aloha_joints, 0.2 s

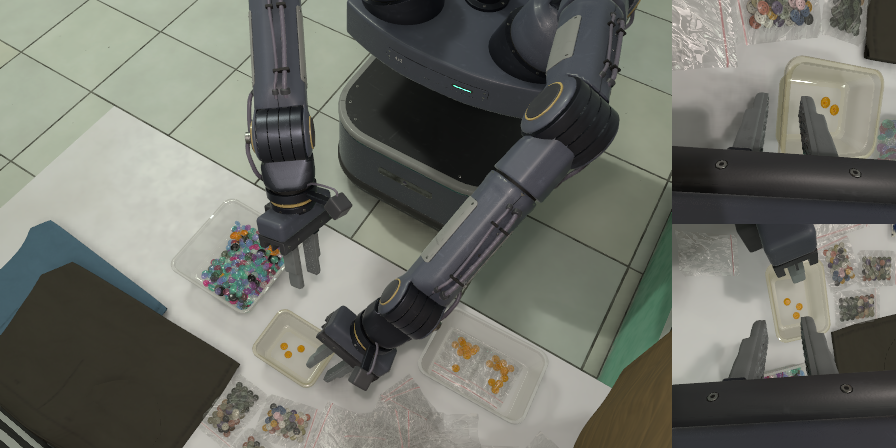R joints -9 65 17 62 -33 40 -54, 665 43 169, 32 32 -89, 95 -8 32, 28. L joints 9 79 11 47 -2 31 -6, 736 119 32, 41 -41 -82, 0 -90 44, 26. Torso joints 112. Camera 961 305 968, -42 -29 -86, -55 83 -1
[0.160, 1.385, 0.191, 0.813, -0.043, 0.541, -0.106, 0.24, -0.164, 1.140, 0.304, 1.076, -0.584, 0.692, -0.946, 0.26, 0.112]

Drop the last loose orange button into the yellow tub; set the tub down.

[0.169, 1.330, 0.192, 0.881, -0.042, 0.529, -0.105, 0.24, -0.164, 1.139, 0.304, 1.076, -0.584, 0.691, -0.946, 0.26, 0.113]
